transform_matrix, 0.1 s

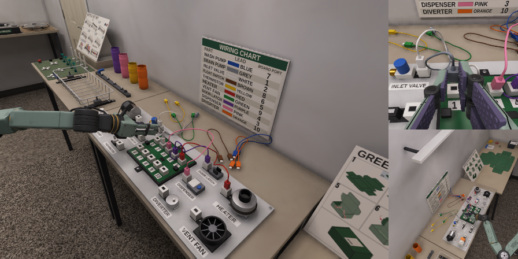R 813 71 957, 89 -6 -46, -6 -100 0, 15. Base. Camera 439 -563 1450, 57 60 -57, 74 -67 3
matrix: 0.460 -0.064 0.885 0.813 -0.034 -0.998 -0.055 0.071 0.887 -0.004 -0.462 0.957; gripper: 0.015
base: 0.000 0.000 0.000

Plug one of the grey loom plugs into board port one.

matrix: 0.464 -0.060 0.884 0.813 -0.028 -0.998 -0.054 0.070 0.885 0.000 -0.465 0.953; gripper: 0.000
